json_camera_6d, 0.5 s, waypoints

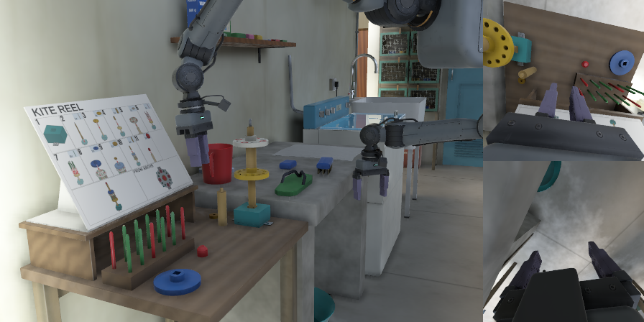R 444 114 1550, 3 98 21, 95 -9 30, 94. L -106 -2 1147, 13 98 15, -46 20 -87, 27. Base. Camera 1147, -3 -98 -21
{"right": {"position": [0.444, 0.114, 1.550], "rotation": [-0.310, -0.187, 0.932, 0.950, -0.090, 0.298], "gripper": 0.094}, "left": {"position": [-0.106, -0.002, 1.147], "rotation": [0.878, -0.041, -0.477, -0.460, 0.198, -0.865], "gripper": 0.027}, "base": [0.000, 0.000, 0.000]}

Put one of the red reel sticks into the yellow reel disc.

{"right": {"position": [0.444, 0.114, 1.550], "rotation": [-0.310, -0.188, 0.932, 0.950, -0.091, 0.298], "gripper": 0.094}, "left": {"position": [-0.146, 0.085, 1.101], "rotation": [0.887, 0.065, -0.458, -0.461, 0.192, -0.866], "gripper": 0.027}, "base": [0.000, 0.000, 0.000]}
